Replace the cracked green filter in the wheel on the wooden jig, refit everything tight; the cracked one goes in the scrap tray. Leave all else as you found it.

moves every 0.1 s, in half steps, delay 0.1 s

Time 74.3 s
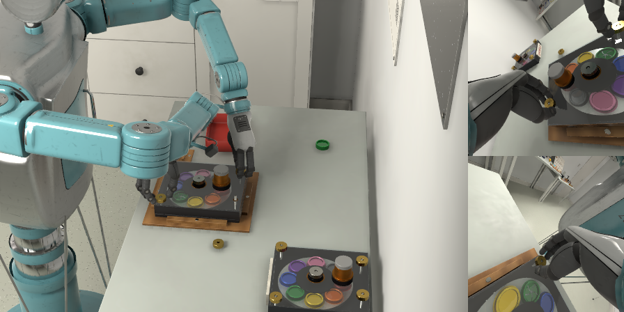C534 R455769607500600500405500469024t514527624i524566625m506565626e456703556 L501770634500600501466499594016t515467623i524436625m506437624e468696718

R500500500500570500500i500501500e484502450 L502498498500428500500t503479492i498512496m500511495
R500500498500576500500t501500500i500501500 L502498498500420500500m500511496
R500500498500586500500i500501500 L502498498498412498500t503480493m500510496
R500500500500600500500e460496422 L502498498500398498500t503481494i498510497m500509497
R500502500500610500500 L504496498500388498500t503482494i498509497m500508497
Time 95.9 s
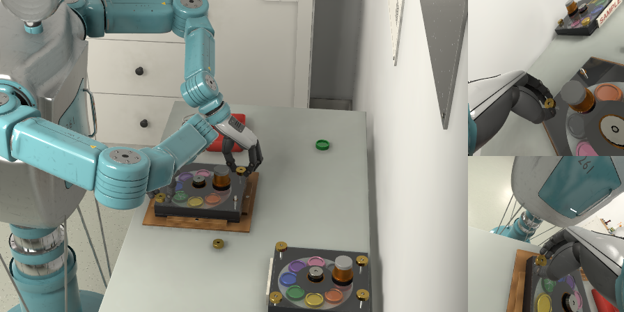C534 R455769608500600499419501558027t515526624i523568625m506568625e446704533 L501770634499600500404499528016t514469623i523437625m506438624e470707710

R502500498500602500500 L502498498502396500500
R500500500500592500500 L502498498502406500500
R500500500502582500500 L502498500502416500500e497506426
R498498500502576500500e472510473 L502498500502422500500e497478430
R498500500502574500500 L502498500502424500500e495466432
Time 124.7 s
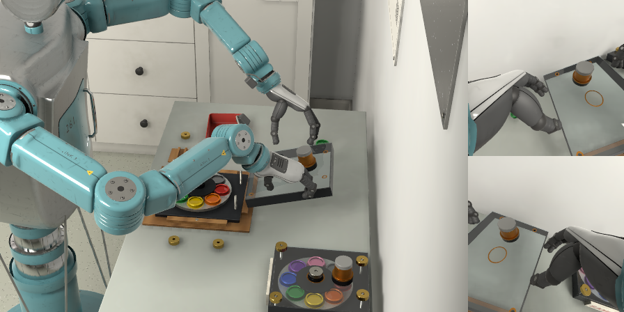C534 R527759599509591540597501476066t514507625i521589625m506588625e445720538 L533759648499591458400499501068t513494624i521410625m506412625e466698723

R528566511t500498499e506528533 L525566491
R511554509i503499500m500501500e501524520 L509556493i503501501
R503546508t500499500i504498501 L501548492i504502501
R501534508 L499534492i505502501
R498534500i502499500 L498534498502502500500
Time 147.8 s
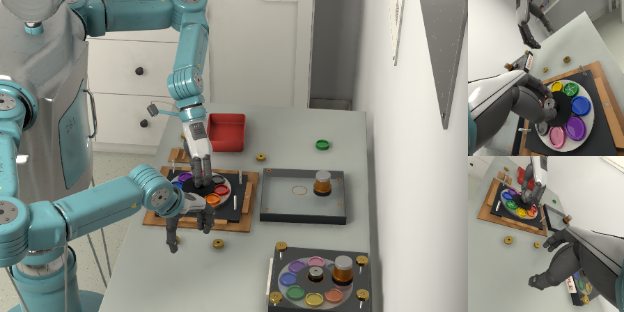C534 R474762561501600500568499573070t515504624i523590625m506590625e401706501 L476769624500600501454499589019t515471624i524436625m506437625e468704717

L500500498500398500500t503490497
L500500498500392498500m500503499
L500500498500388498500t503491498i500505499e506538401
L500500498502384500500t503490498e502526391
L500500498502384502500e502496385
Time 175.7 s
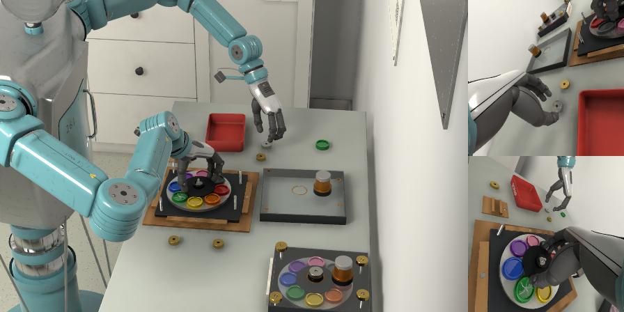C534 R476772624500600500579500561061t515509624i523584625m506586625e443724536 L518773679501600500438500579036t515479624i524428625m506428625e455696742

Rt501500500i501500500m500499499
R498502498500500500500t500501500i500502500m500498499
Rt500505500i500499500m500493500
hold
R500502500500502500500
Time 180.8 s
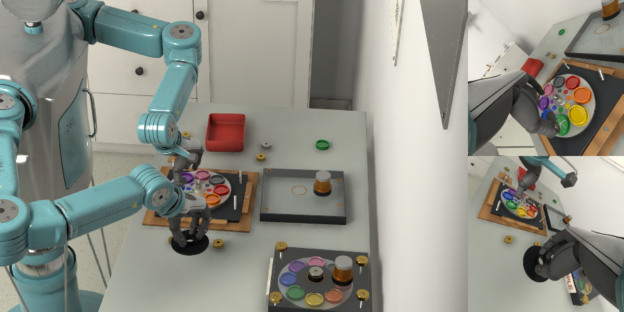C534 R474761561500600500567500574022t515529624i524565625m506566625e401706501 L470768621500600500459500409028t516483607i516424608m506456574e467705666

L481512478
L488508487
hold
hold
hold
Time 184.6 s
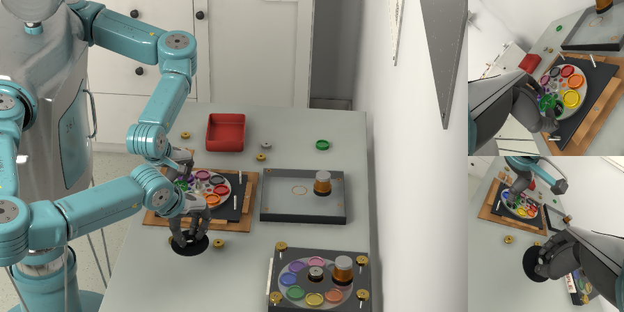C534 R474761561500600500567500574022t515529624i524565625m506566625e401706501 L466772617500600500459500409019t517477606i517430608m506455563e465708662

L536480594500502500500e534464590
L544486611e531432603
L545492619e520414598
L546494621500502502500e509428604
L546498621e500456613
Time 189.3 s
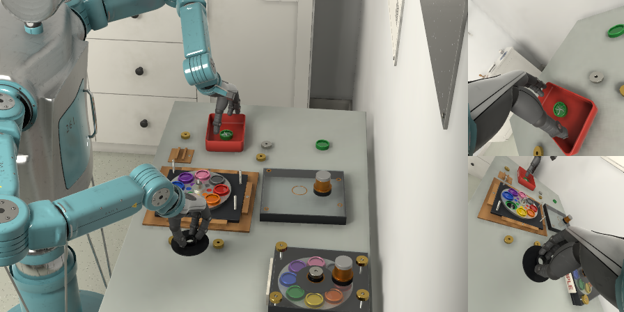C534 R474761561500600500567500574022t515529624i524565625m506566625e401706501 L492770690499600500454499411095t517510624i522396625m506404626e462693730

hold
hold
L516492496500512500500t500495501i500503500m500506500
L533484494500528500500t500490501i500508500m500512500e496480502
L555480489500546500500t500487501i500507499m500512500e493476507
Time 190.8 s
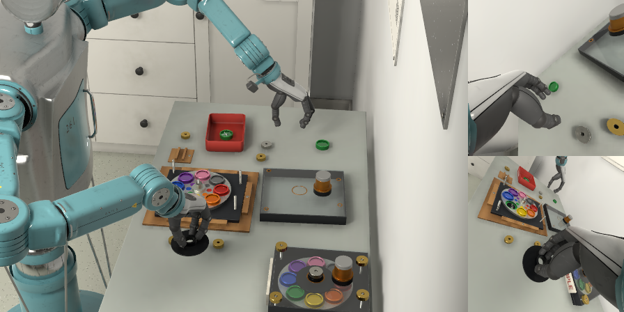C534 R474762561500600500567500574022t515529624i524565625m506566625e401706501 L536767681498600501400498505048t515485625i524422625m507423625e463691728

L565518486500552498500t500499500i501500500m500499500
L561520486500548498500i500499500
L551522488500542498500t500501500i500499500m500499500
L539524493500536498500
L522518497500524498500
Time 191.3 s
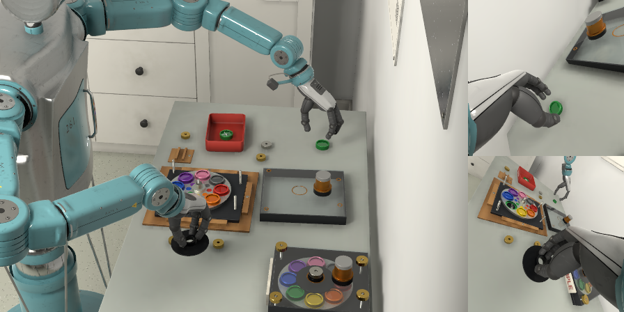C534 R474761561500600500568500574022t515529624i524565625m506566625e401706501 L552771678499600501410499545045t515483625i524423626m507423625e469704715

L508510499
hold
hold
hold
L501508508
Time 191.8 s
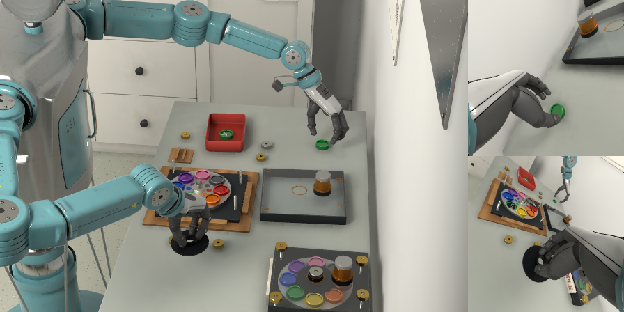C534 R474761561500600500567500574022t515529624i524565625m506566625e401706501 L556774677500600500417500557046t515484625i524423626m507423625e470710708

L500516514
L498524512
L499528506
L500522500
L500516498t500497500i500503500m500503500
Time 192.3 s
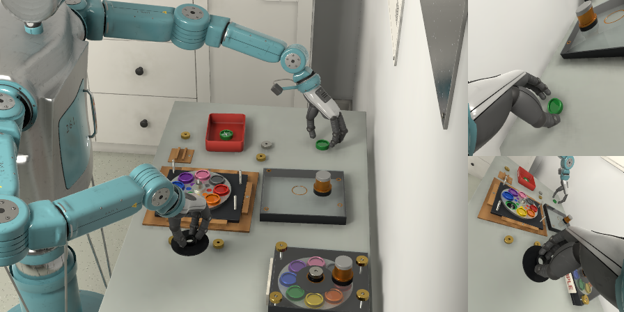C534 R474761561500600500567500574022t515529624i524565625m506566625e401706501 L556778679500600501417500556046t515484625i524423626m507423625e469712708

Lt500495500i500505500m500505500
L500504500500498500500t500495500i500505500m500505500
L500500500500500500500t500495500i500505500m500505500
Lt500495500i500505500m500505500
Lt500499500i500501500m500501500
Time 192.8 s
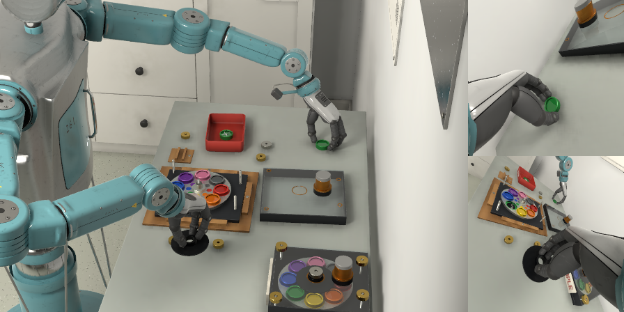C534 R474761561500600500567500574022t515529624i524565625m506566625e401706501 L556780679500600501417500556035t515479625i524428626m506428625e469714707

L500500500500498500500t500496499i500502499m500501499
Lt500494498i500503499m500502499
hold
Lt501494499i499504499m500503499
hold
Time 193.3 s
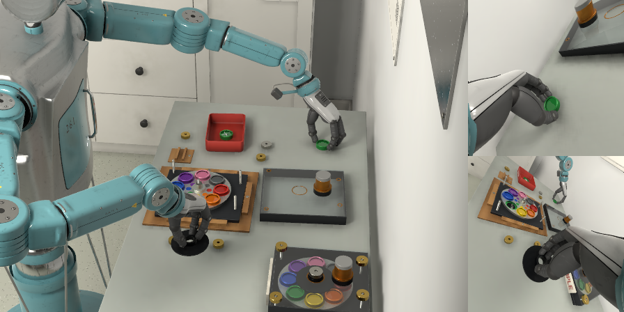C534 R474761561500600500567500574022t515529624i524565625m506566625e401706501 L556780679500600501417500556031t515476624i524430625m506431625e469714707

hold
L500488500m500502500
L498476498500502500500
L487462492500514500500
L471454479500528500500
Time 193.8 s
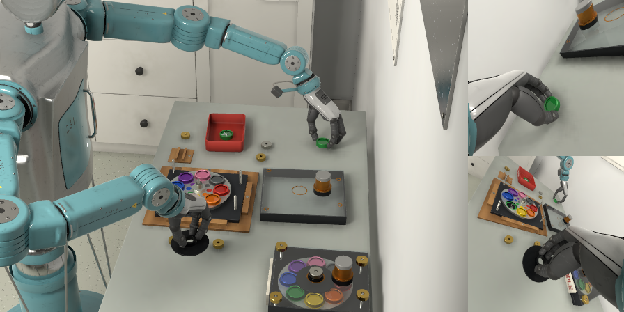C534 R474761561500600500567500574022t515529624i524565625m506566625e401706501 L556778679500600501417500556031t515476624i524430625m506431625e469712709

L447444464500546500500e492464549
L423442449500562502500e490464548
L408448439498568502500e491472539
L403456432498570502500
L400466430500570502500
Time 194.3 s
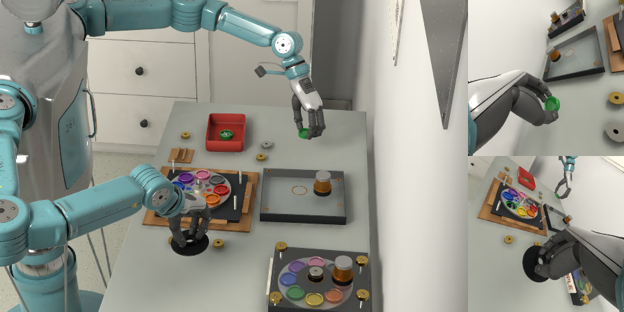C534 R474761561500600500567500574022t515529624i524565625m506566625e401706501 L541765668501600501448500586031t515476624i524430625m506431625e467704720

L398470428500570500500
L396478428498568502500
L396484428498568502500e508496483
L396490426500570502500
L394492427500570502500
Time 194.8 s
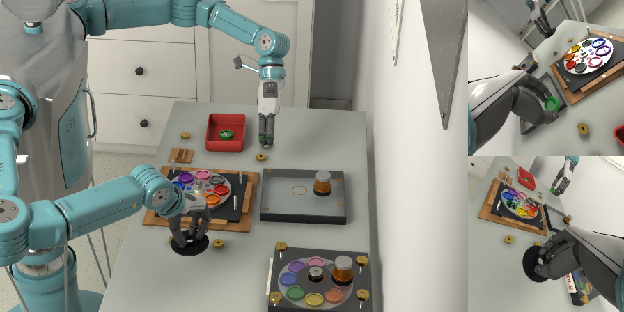C534 R474761561500600500567500574022t515529624i524565625m506566625e401706501 L514758650501600500507500600031t515476624i524430625m506431625e467702721

L394498427498570502500
L396504428500568502500e515506442
L398510428500568502500e516506432
L398516428500568502500e512510422
L400528430500568502500e507520414
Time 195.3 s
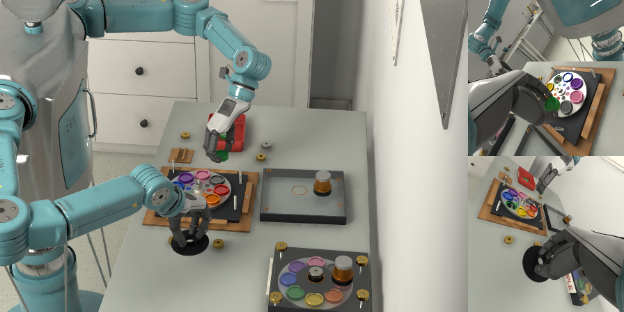C534 R474761561500600500567500574022t515529624i524565625m506566625e401706501 L487757631501600500565499576030t515476624i524430625m506431625e471703708

L407536435500566500500e503522411
L427544451500554500500e498526424
L452540468498540500500e495524442
L476526485498522502500
hold
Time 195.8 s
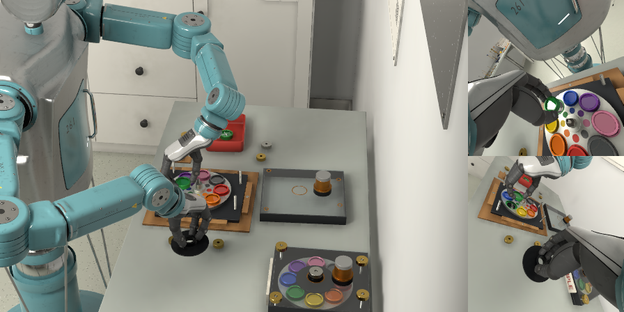C534 R474761561500600500567500574022t515529624i524565625m506566625e401706501 L467767616500600500594500533030t515476624i524430625m506431625e471709688

hold
hold
hold
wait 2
L501508496497500504500
L501516494493500511500
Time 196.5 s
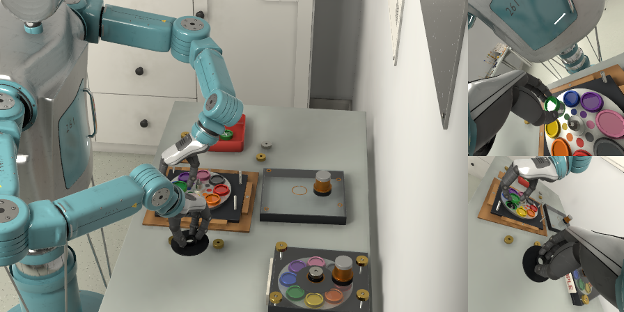C534 R474761561500600500567500574022t515529624i524565625m506566625e401706501 L466768616500600499595500530030t515476624i524430625m506431625e471710687

L502518498490500515500
L502516502490500513500
L502512504493498509500
L500508500
L500504500500500500500
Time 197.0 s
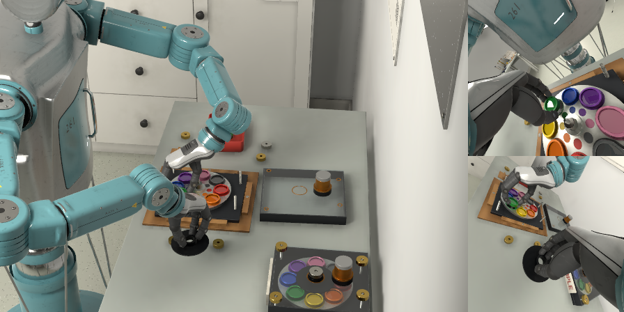C534 R474761561500600500567500574022t515529624i524565625m506566625e401706501 L466772615490599492595512530030t515476624i524430625m506431625e470716687

hold
L500500500t500495499i500503500m500503499
hold
Lt500496499
Lt500497500m500502500
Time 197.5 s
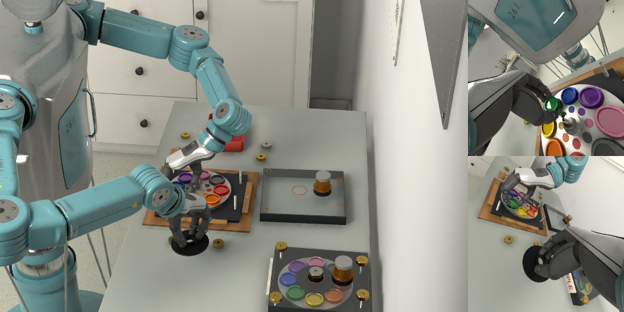C534 R474761561500600500567500574022t515529624i524565625m506566625e401705501 L466772615490599492595512530031t515476624i524430625m507431625e470716687

Li500502500
hold
Lt500495499m500501499
L500502500
L500506500498500502500
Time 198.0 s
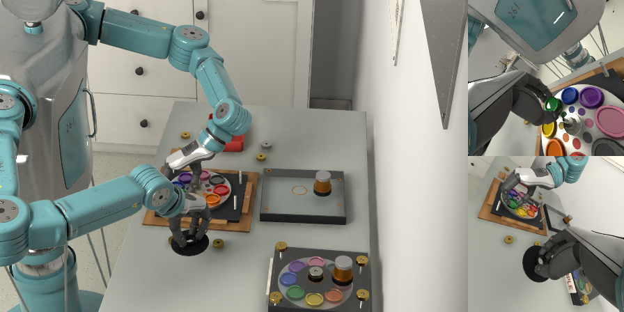C534 R474761561500600500567500574022t515529624i524565625m506566625e401706501 L466772615490599492595512530031t515477625i524430626m507432625e470716687

L498508500
L498508500
hold
L502504502
Lt501496499i499503499m500503499
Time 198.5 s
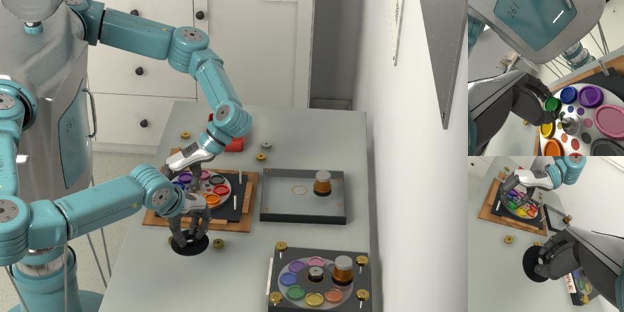C534 R474761561500600500567500574022t515529624i524565625m506566625e401705501 L466773615489599491594513530031t515476624i524430626m507431625e469717687

L502504502t501495499i499505499m500504499
L504504503
hold
L504504503504500498500
L500504502507500491500t502495500
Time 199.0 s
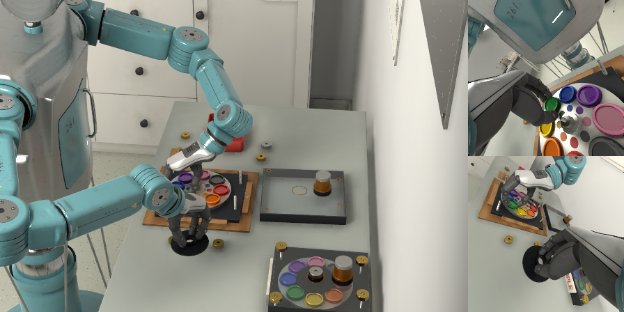C534 R474761561500600500567500574022t515529624i524565625m506566625e401706501 L466773615489599491594513530030t515476624i524430626m507431625e469717687

L498504498510500487500
L498504498512500484500
L498504498510498487500
Lt501496499i500503499m500502499
L500502500t500498500i500502500m500501500
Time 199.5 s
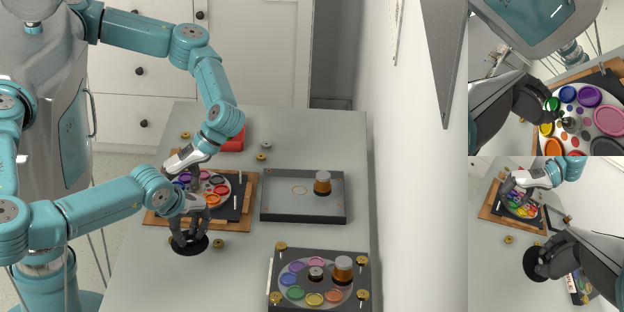C534 R474761561500600500567500574022t515529624i524565625m506566625e401706501 L466774615499600500595501531030t515476625i524430626m507432625e470714685

L500502500500496500500t500499500i499500500m500500501
Lt500501500i500499500m500499500
L500500500500500502500t500502500i500498500m500498500
Lt500503500i500498500m500498499
L500502500498502500500t500503500i500497500m500497500
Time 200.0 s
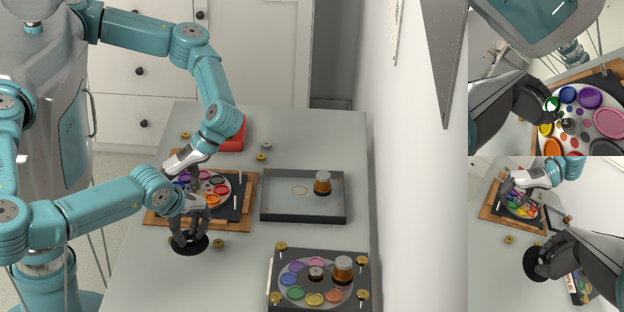C534 R474761561500600500567500574022t515529624i524565625m506566625e401706501 L466774615500600500595500532033t515477625i524429626m507430625e470714685

Lt500505500i500496500m500496500
L502500500500500500500t500505500
Lt500505500i500499500
L500500500m500499500
hold
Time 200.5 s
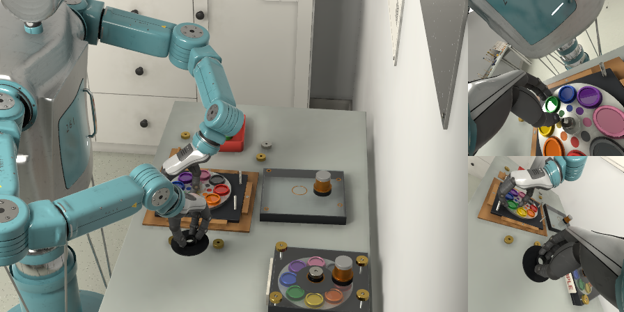C534 R474761561500600500567500574022t515529624i524565625m506566625e401706501 L466774615500600500595500532042t515482624i524424626m507426625e470714685

L500496500t500499500
L500490500
L500478500t500498500e504482501
L500470500e504476503
L500470500
L500474500
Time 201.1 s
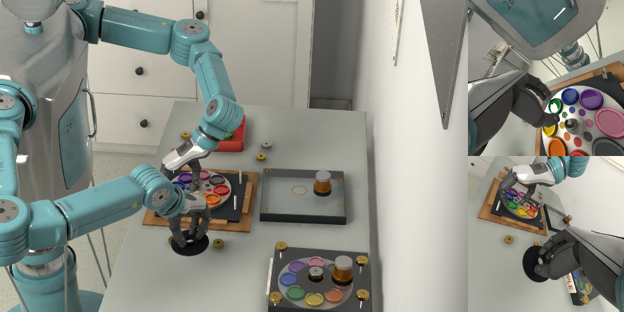C534 R474761561500600500567500574022t515529624i524565625m506566625e401706501 L466771615500600500595500532042t515482624i524425626m507425625e471711686

hold
L500496500
hold
L500500500
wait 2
R501490522500502500500 L512486517500486500500t500498500i500502500
R502478550500504500500 L529474535500468500500t500494499i500504499m500502499
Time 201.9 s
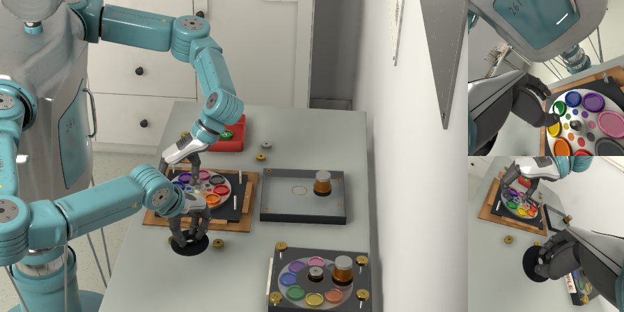C534 R474761561500600500567500574022t515529624i524565625m506566625e401705501 L466767615500600500595500532042t515482624i524425626m507425625e471710686

R505476586500506500500 L550470560500448500500t500498500i500502500m500501500
R506482608500508500500 L566476576500432500500t500495500i500503500m500503500e494478616
R505492620500510500500 L574484587500426500500t500500501i500501500m500499500e485478623
R506498624500510500500t500506498m500499500 L576492591500424500500t500501500i500499500m500501500
R506504626502510500500t500507498i499496499e601522568 L576498593500424500500
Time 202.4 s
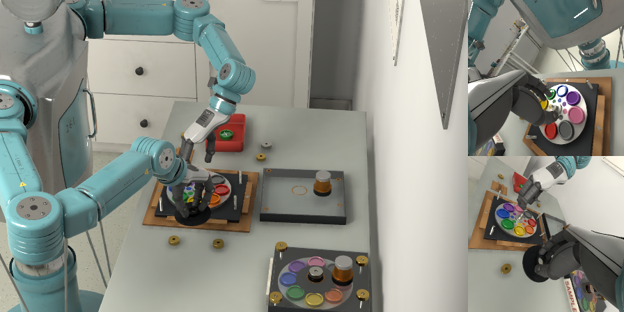C534 R475757583500600499572500570022t515529624i524565625m506566625e416708507 L479761631500600500569500572034t515477624i524429625m507427625e470705710

R506510624502510500500m500498500 L578504593500426498500i500499500
R505518622500510500500 L576510593500426498500t500501500
R504526614500510500500t501505499m500498500 L576514591500426500500e460492570
R504530592502508500500 L576520591500426500500e463490559
R502530564502506498500t501506499m500498499 L576524589502426500500
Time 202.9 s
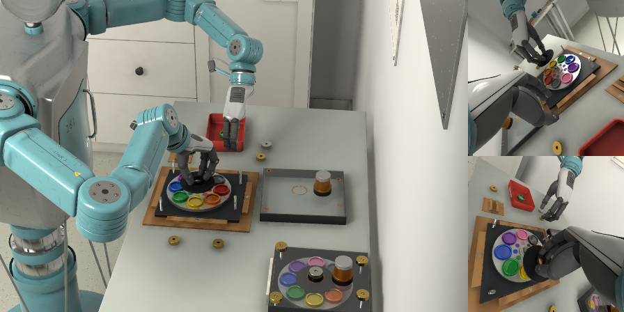C534 R476761615500600499578501563021t515529624i524565625m506566626e440716528 L499762656500600500508500600037t515479624i524427625m507428625e460703734

R502520532t501507499 L571534586502424500500
L566540578500428498500
R500500500 L550544560500440498500
L533540540500456498500
L517526520500476500500
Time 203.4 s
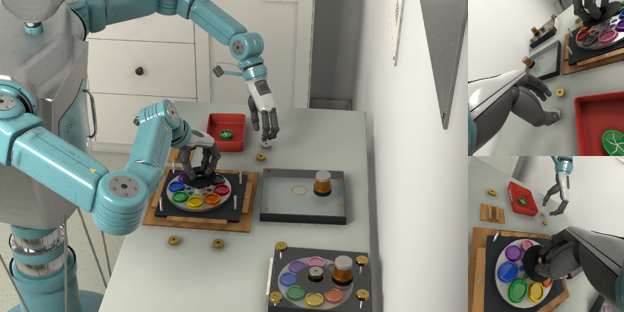C534 R476765624501600500579499561021t515529624i524565625m506566625e445720536 L516771677500600500447500585037t515479624i524427625m507428625e453704743

hold
hold
L500500498
hold
hold
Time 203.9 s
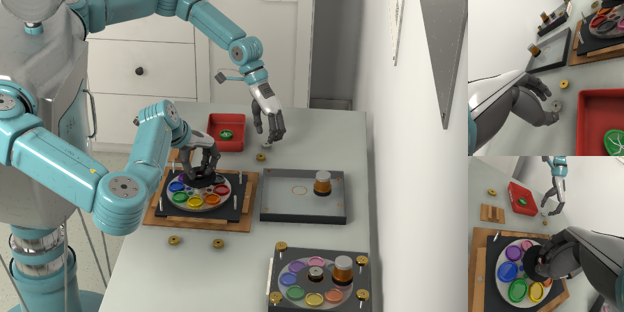C534 R476765624501600500579499561021t515529624i524565625m506566625e445720536 L518774679500600500438500579037t515479624i524427625m507428625e453705743

hold
R498504500t501508498i499495499 L501508494
R498506500 L501516492
R498508500 L501526494e509504489
R500508500m500497499 L502528498
R500510500 L500522498
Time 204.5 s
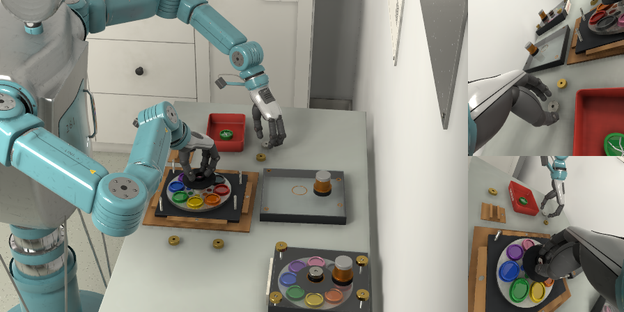C534 R476766624501600500579499561021t515530624i524565626m506566625e444720536 L519778678500600500438500579037t515479624i524427625m507428625e454705742

R500512500 L498516500t500497500i500503500m500502500
R500514500 L500508500502498500500t500495500i500505500m500504500
R500516500 Lt500495500i500505500
R500516500 L500502500500500500500t500496500i500505500m500504501
R500516500 Lt500496500i500505500m500504501
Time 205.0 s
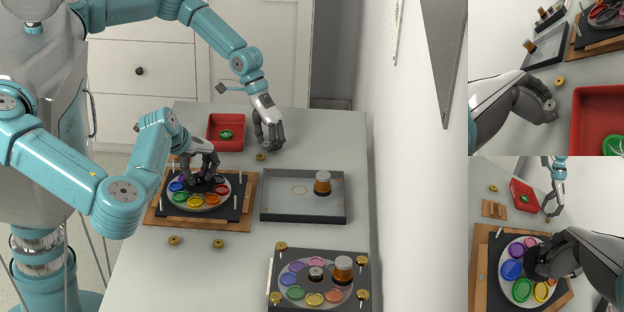C534 R476769624501600500579499561021t515529624i524564626m506566625e444722536 L519781678500600501438499578028t515475624i524432625m507431625e455706741

R500516500 Lt500496500i500504500m500505500
R502508502t501506499i499496499m500499500 L500502502500498500500m500502499
R502504502500498500500t500502500i500499500 Lt500493499i499503499m500502499
Rt500499500i500501500m500501500 Lt501492498i499504499m500502499
R500502500t500499500i500502500m500502500 Lt501492498i499505499m500504499
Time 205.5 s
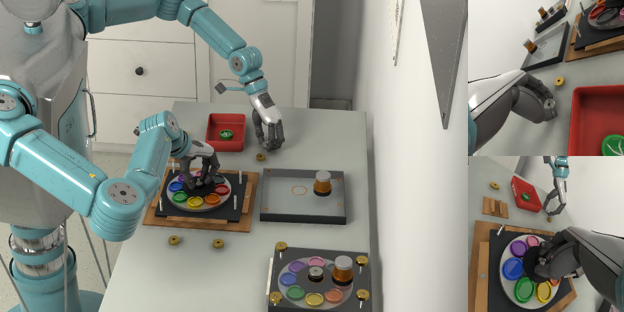C534 R476771624501600500579499561022t514528625i524564626m506565625e443723536 L519781678500600500437500578022t515472625i524435626m507435625e455706741

R500502500500502500500t500499500i500503500m500503500
Rt500498500i500503500m500503500
Rt500494500i500506500m500505500
Rt501493500
Rt501493500i500504500
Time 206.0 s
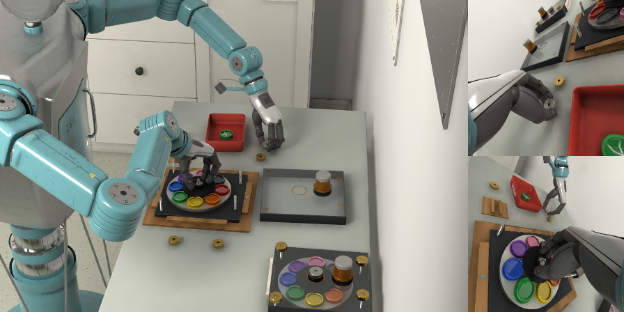C534 R476772624501600500579499561031t514524625i524570626m506571625e443724537 L519781678500600500437500578020t515471624i524436626m507436625e455706741

Ri500503500
R500498500 L500498500
R500492500 L500490500
R502482500t501500500 L497476494500492500500
R500474500t500502500i500499500 L488460483500478500500
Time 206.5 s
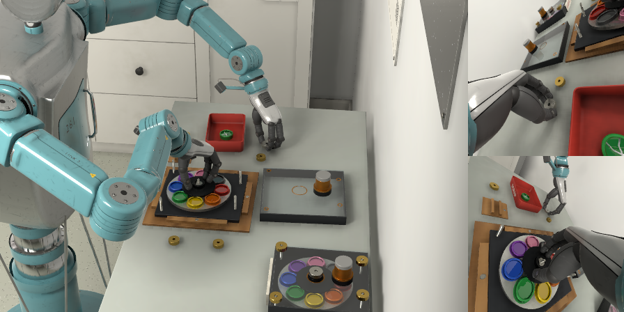C534 R476771624501600500579500561039t515519625i524573626m506572625e443723537 L518780678500600500437500578020t515471624i524436626m507436625e454706741

R499470492t500496500i500505500m500506500 L474454467502466500500
R499470476500498500500t500490500i500511500m500512500e495472476 L464454452502456500500
R499470462500496500500t500485500i500515500m500516500 L456454443500448500500
R498470434500494502500 L449456430498440500500
R496468406500492502500 L439460419498432498500
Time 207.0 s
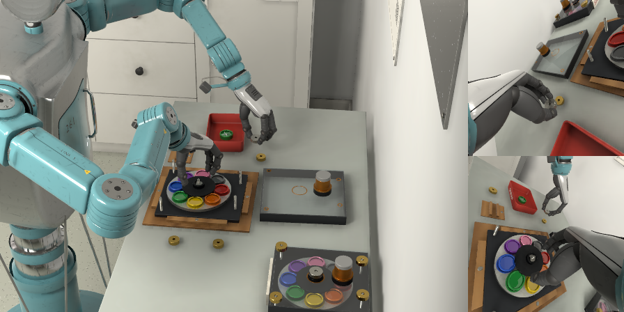C534 R476763618501600500578499563063t515508625i524586626m506586625e443718532 L510768667500600501413499550020t515471624i524436626m507436625e455700742

R495472384500490500500 L430468408500428498500
R494480376500490500500 L428474406500426500500m499502499
R494488374500490500500 L426484407500426500500
R494494376500490500500 L426490407500426500500e546518341
R494502376500490500500 L426500407500426502500e529508331
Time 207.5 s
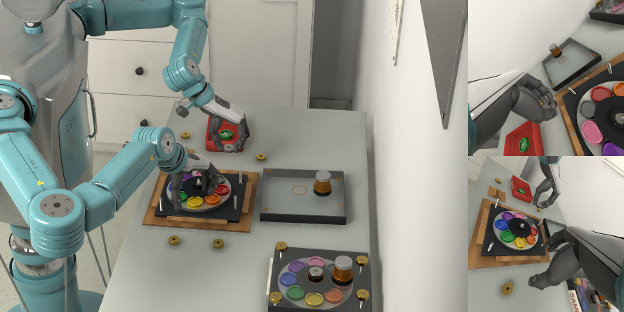C534 R475757588501600500572499569070t515504625i524589626m506589625e422710510 L492761644500600500401500488020t515471624i524435626m506436625e468703717

R495510378498492500500 L428506408500428502500i499506498e511488329
R495518400498492500500 L438514425500440500500e496480357
R497524426 L455518445500454500500t500492498e489480395
R499518460500496502500 L476516471500472500500t500491498e490488441
R500508484
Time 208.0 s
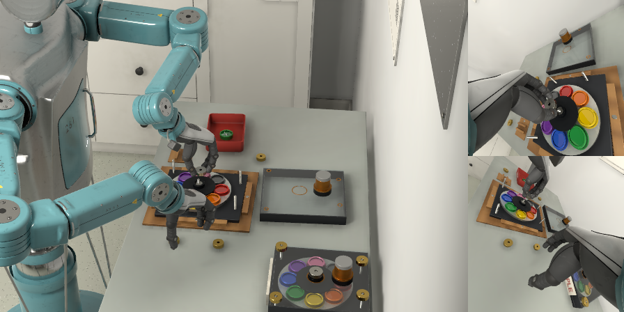C534 R474760563501600500568499573070t515504625i524589626m506589625e402706501 L477764625500600500418500442020t515471624i524436625m506437625e471701680

Lt501490498
L500500502t502492498
Lt502494498i500505499m501501500
Lt502495499
hold
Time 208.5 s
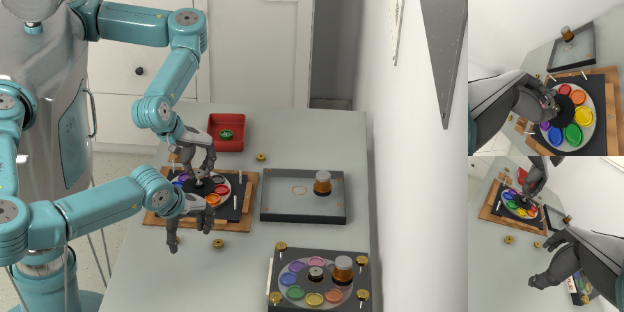C534 R474761561500600500567500574070t515504625i524589626m506589625e401706501 L476764624500600500421500438020t515471624i524436626m506436625e470701677

Lt501494499
Li499504499
Lt501495499m500501500
hold
Lt501496499
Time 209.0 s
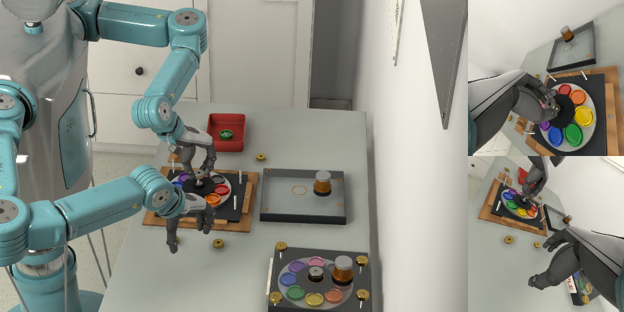C534 R474761561500600500567500574070t515504625i524589626m506589625e401706501 L476765624500600500421500438020t515471624i524436626m507436625e470701677

L498502502i499503499e500492498
L496504502e500486498
L498504500m499500500e499484496
L500506500t501495499i499504499e499488496
L500506500m500501500
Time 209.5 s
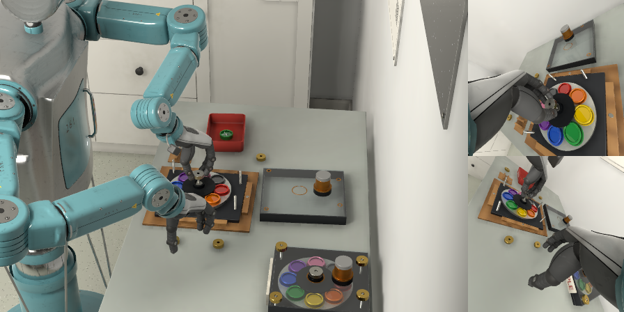C534 R474761561500600500567500574070t515504625i524589626m506589625e401706501 L476765624500600500421500438021t515471624i524436626m507436625e470699676

L500506500t501494499
L500508500
L500508500
L500508500t501495499
L500506500
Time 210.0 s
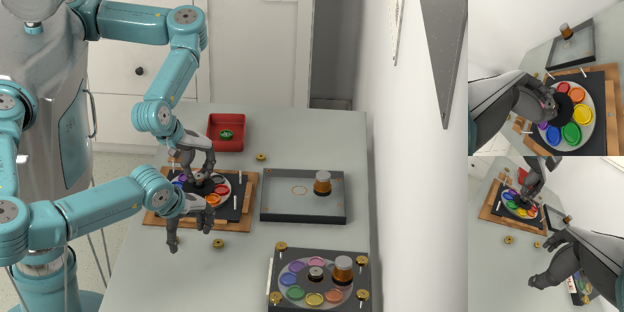C534 R474761561500600500567500574070t515504625i524589626m506589625e401706501 L476767624500600500421500438020t515471625i524436626m506436626e470699676

L500506500t501496499m500501499
Li500503499
hold
Lt501494499i500503499
Lt501492498i499504499m500501500
Li499505499m500502500
L500502500500504500500
L502502500500538500500t501492498m500502499
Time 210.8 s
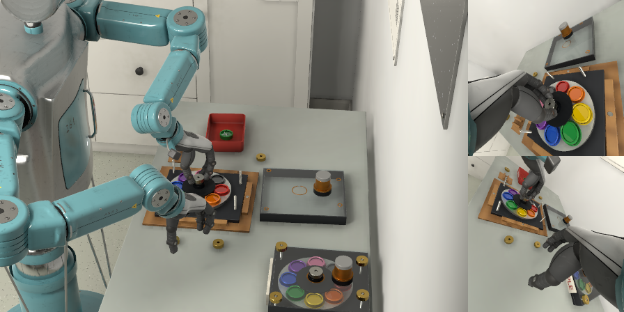C534 R474761561500600500567500574070t515504625i524589626m506589625e401706501 L476768624500600500421500438020t515471624i524436625m506437625e470699676

L502500502500582502500e511468553
L502500502500608502500
L502500500500616500500e507458586
L502500500500616500500
L500500500500614500500t501491498e496468595
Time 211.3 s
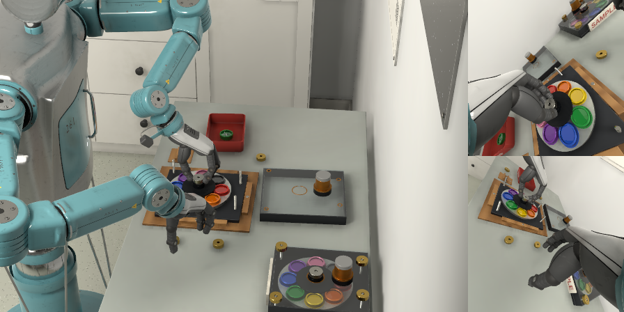C534 R474761561500600500567500574070t515504625i524589626m506589625e401706501 L476768624500600501400500502020t515471624i524436625m506437625e472692689

L500500500500610500500
L500500500500606500500e486462568
L500502500500600502500
L500502500500592502500e486432498
R500502500 L500500500498566502500
